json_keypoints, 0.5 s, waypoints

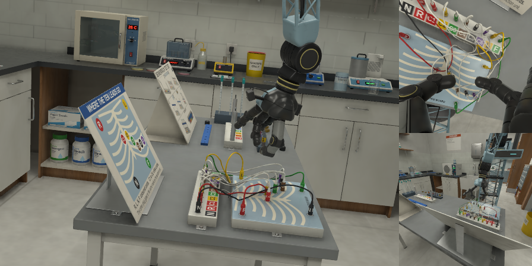R 533 -143 947, 25 -11 -96, 12 -98 14, 36, tips 0 -31 158, 30 124 157, 0 28 160, -30 125 157. Camera 908 1138 1298, -15 -96 -24, -99 13 9
{"arm": {"points": [503.8, -130.0, 1062.5, 530.0, -116.1, 943.0, 536.5, -170.8, 951.0], "thumb": [0.0, -30.7, 157.7], "index": [30.3, 124.4, 157.1], "middle": [0.0, 28.3, 160.0], "ring": [-30.3, 124.8, 156.8]}}

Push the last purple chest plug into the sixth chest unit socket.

{"arm": {"points": [510.0, -117.6, 996.2, 531.2, -110.4, 875.1, 527.6, -165.4, 884.0], "thumb": [0.0, -30.4, 158.0], "middle": [0.0, 28.3, 159.9]}}
